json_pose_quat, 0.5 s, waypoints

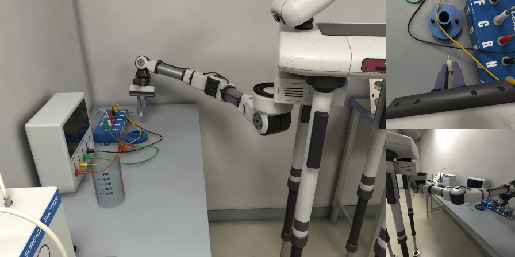R 822 -250 69, -2 42 -91, 97 24 9, 11. Base. Camera 254 1060 688, 21 -87 -45, -97 -23 -2
{"arm": {"position": [0.822, -0.250, 0.069], "rotation": [0.139, -0.594, -0.774, -0.168], "gripper": 0.011}, "base": [0.000, 0.000, 0.000]}

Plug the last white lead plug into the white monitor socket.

{"arm": {"position": [0.849, -0.233, 0.242], "rotation": [0.083, -0.775, -0.584, -0.226], "gripper": 0.000}}
